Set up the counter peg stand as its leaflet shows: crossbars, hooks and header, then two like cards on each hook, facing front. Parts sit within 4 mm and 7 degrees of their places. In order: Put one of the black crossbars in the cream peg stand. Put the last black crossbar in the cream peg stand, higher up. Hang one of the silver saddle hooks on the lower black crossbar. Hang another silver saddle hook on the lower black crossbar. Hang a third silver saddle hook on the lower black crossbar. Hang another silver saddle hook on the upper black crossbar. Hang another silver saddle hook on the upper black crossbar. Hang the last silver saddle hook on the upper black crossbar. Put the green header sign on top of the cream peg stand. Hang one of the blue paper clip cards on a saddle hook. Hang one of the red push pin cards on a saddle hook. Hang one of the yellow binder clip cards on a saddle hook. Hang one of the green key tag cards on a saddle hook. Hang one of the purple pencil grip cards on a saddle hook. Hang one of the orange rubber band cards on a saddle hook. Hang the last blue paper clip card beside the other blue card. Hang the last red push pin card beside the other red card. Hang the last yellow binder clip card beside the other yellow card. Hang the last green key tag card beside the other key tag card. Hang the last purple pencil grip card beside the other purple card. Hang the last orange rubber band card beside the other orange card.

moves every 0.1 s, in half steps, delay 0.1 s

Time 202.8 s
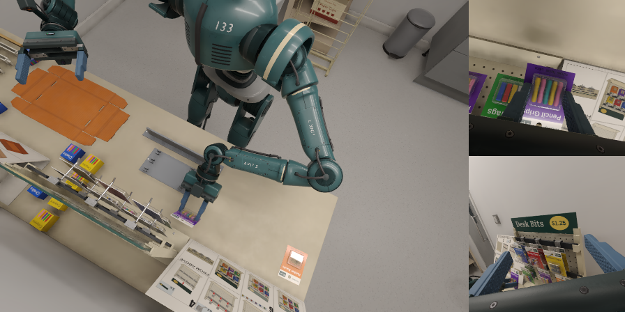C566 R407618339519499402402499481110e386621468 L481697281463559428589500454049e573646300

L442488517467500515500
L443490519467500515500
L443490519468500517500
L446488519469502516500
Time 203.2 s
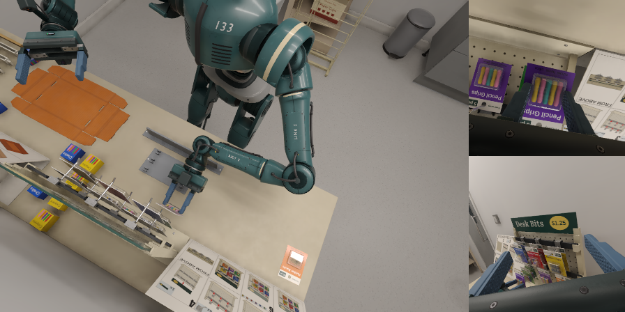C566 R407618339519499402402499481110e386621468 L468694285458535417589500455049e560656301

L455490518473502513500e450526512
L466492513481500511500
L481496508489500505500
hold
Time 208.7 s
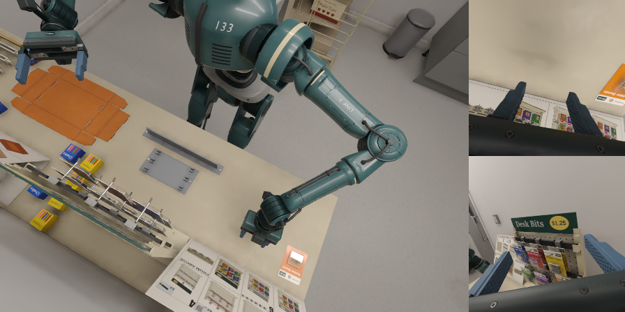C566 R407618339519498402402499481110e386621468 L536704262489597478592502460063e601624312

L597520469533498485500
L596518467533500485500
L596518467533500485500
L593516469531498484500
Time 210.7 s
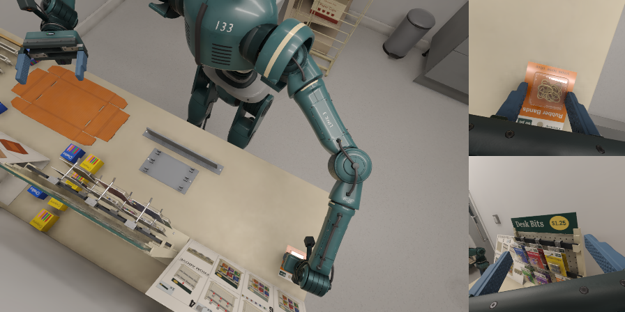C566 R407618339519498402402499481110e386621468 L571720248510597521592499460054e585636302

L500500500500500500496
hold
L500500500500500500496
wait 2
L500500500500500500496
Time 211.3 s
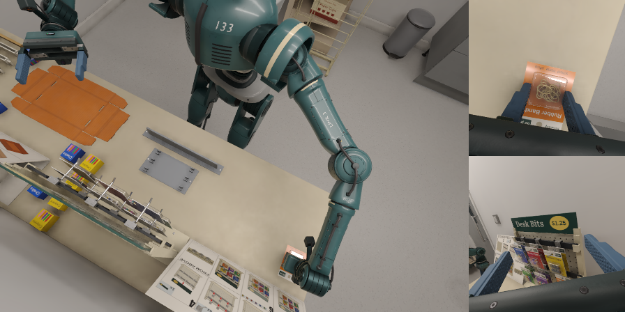C566 R407618339519498402402499481110e386621468 L571720248510597521592499460049e585636302

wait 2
L496482498491500504500
L487462499482500509500
L468450507474500512500
L445450515471502514500
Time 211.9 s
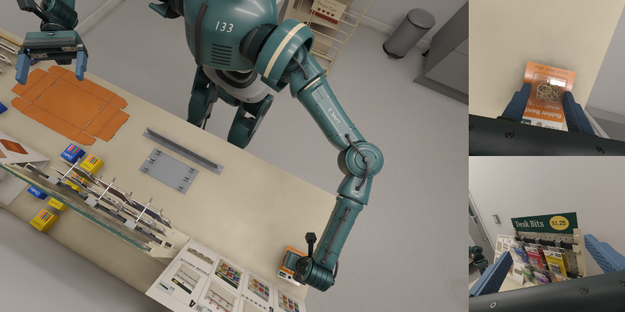C566 R407618339519498402402499481110e386621468 L569715248506599512592499460049e590632304

L420462524469502516500
L404476533469502516500
L396482536471502514500
L396480536472502516500
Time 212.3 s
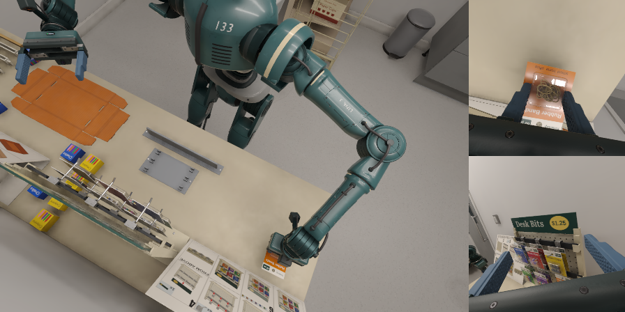C566 R407618339519498402402499481110e386621468 L549707255494599486591499459049e601624312

L397480537472502516500
L397482537471500514500
L396484536471500514500
L397484537471502514500
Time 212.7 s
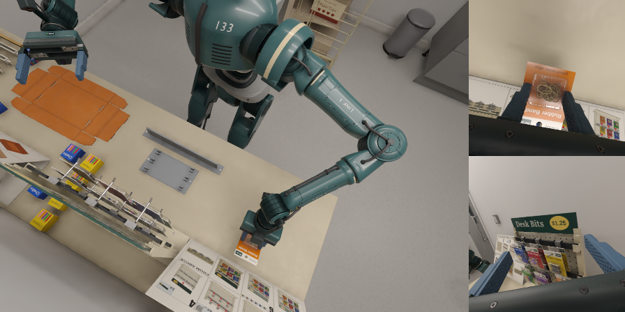C566 R407618339519498402402499481110e386621468 L526702263483592465591500458049e600625311

L397484537471502514500
L397484537471500514500e456536469
L399486536470500513500e443542466
L396486536470502513500
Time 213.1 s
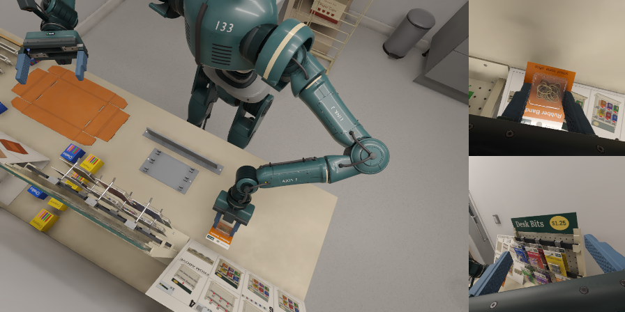C566 R407618339519498402402499481110e386621468 L504699271474580446590500457049e590633305

L397490537471502514500
L398490539469500516500
L400490540468500514500
L398490539470502513500e402564493
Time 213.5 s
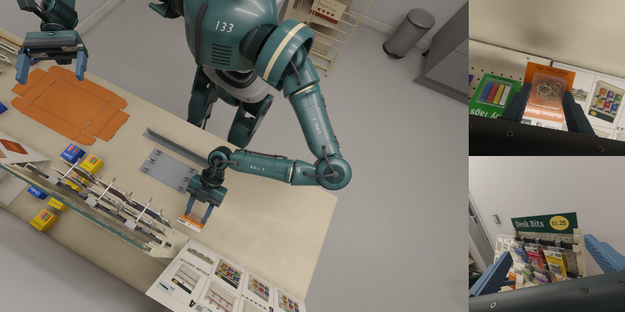C566 R407618339519499402402499481110e386621468 L482697280466563430590501457049e572648300

L398492539470502513500e397558501
L398490542470502513500e396556509
L401492542471502514500e397552518
L401490542471502514500e397544526
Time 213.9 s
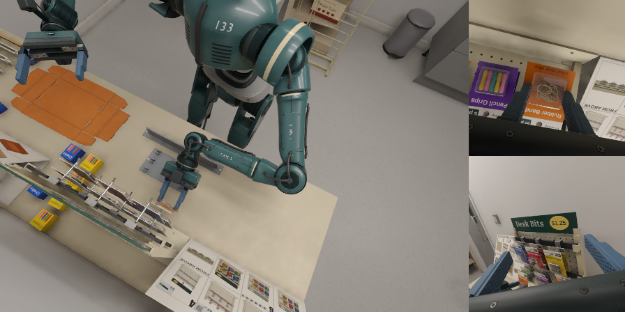C566 R407618339519499402402499481110e386621468 L460695289460542418590500456049e549661302

L401490542470502513500e397536533
L403490543470502513500e400530538
L418492536476502511500e418520536
L440492526484502508500e441512527
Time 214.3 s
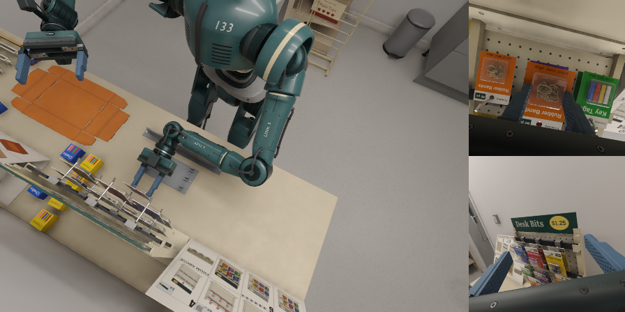C566 R407618339519498402402499481110e386621468 L439693298457520412590500456049e528667310

L470496513491502504500e471504514
hold
L500500500
hold
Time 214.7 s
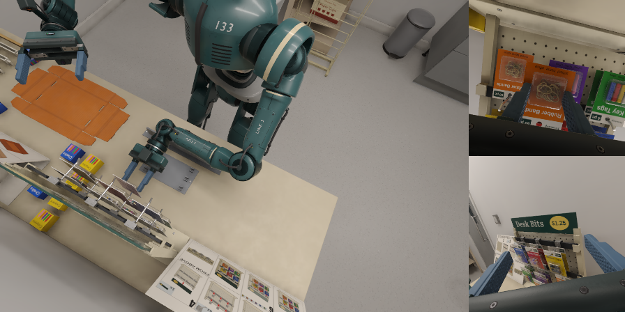C566 R407618339519499402402499481110e386621468 L435692300456515412589499455049e524668312

L495500503
L472502512
L448502520498498501500
L437502525
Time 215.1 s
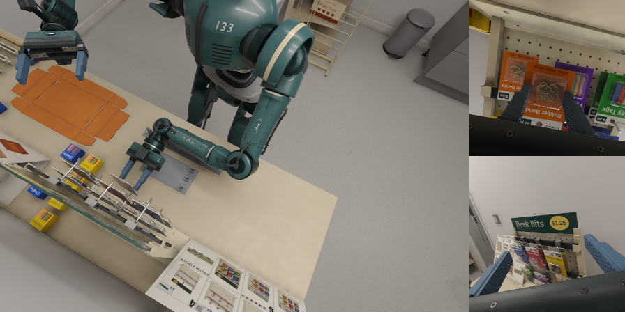C566 R407618339519499402402499481110e386621468 L431693301456515412589499455049e521668314

L437504525498500501500e442498536
L454502514
L473500499
L485502488
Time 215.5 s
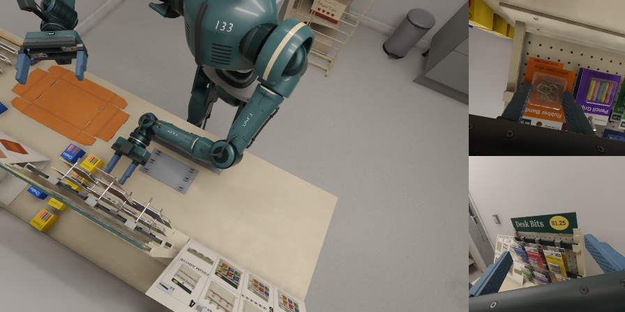C566 R407618339519498402402499481110e386621468 L419693305456514411590499456049e509668322

L489504483
L489506481
L490508478
L491506479
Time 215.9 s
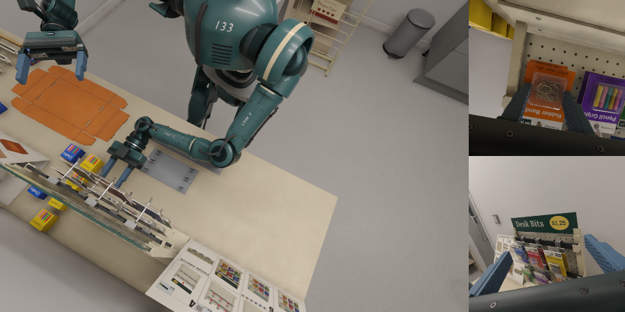C566 R407618339519498402402499481110e386621468 L417694301456513411590499456049e508668322

L493500483
L495498489
L498500497
hold
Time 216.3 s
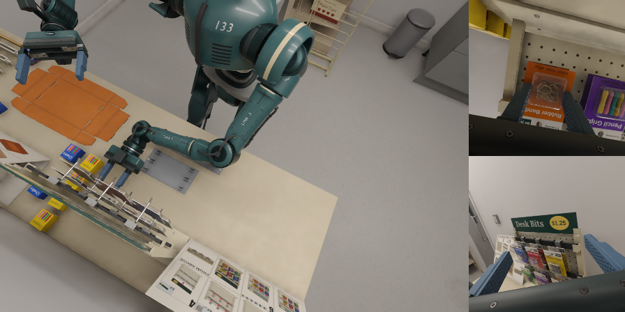C566 R407618339519498402402499481110e386621468 L415694298456514411590500456049e508667322

hold
hold
hold
L500500500500500500511
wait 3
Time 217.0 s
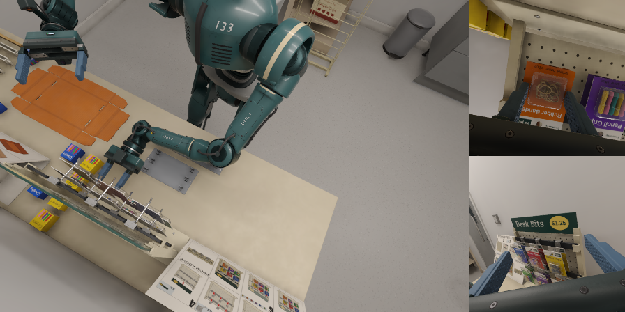C566 R407618339519498402402499481110e386621468 L415694298456514411590500456059e508667322

L505500511
L516500531
L530494552500504500508e516508494
L542478566500508500500e526506485
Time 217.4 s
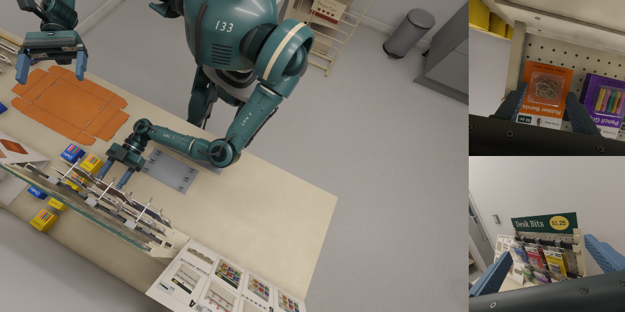C566 R407618339519498402402499481110e386621468 L418694303456514411589500455060e510669321

L548458562500514500524e539498472
L550438546500522500500e551486454
L548424533498528501524e558472442
L548420528498530501500e559464441
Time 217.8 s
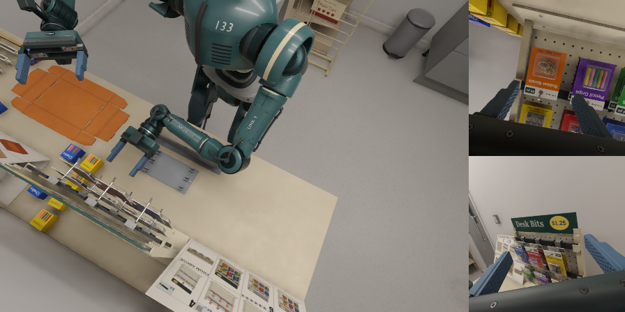C566 R407618339519498402402499481110e386621468 L427686314446514417584500446084e517668316

L541426526500528500518e553464450
L533442521500522500500e542470462
L522462512498514501500
L509482506
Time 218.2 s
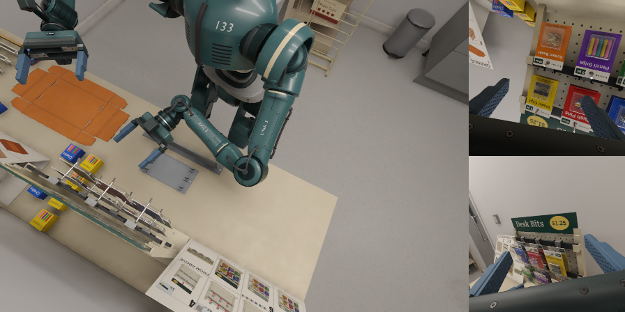C566 R407618339519498402402499481110e386621468 L437671320430514430571500430110e528661305

L501496502500502500500
hold
hold
hold
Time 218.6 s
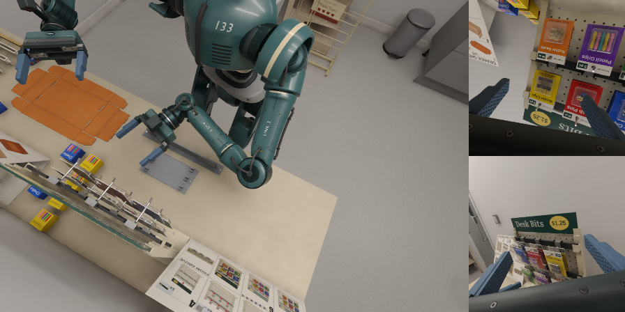C566 R407618339519498402402499481110e386621468 L438669321428514432569500427110e529659304

hold
hold
hold
hold
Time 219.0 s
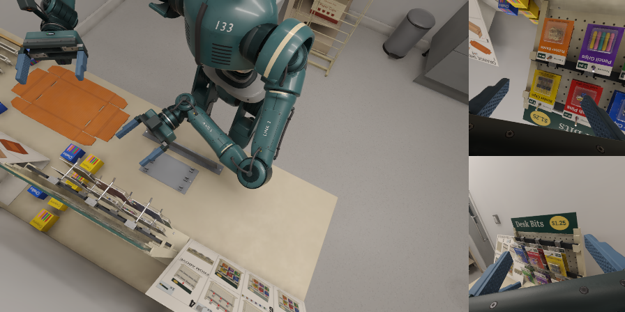C566 R407618339519498402402499481110e386621468 L438669321428514432569500427110e529659304

hold
hold
hold
hold
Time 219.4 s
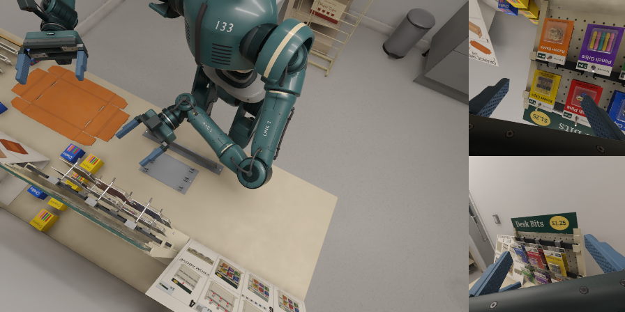C566 R407618339519498402402499481110e386621468 L438669321428514432569500427110e529659304

done
